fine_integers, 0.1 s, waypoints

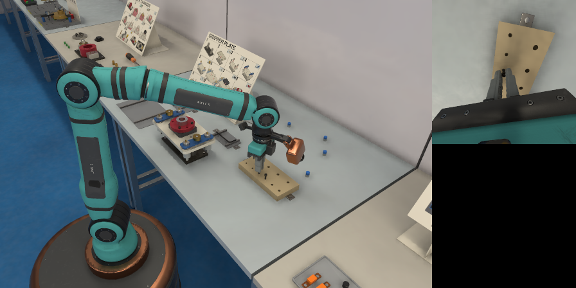R 592 -200 903, 0 0 -100, 81 59 0, 9. Base. Camera 110 -1021 1700, 29 75 -59, 93 -37 -1
59247,-20034,90280,-14211,-27983,-22,898,0,0,0

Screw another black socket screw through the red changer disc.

58685,-18736,98280,-12601,-28744,-27,800,-18,-91,2
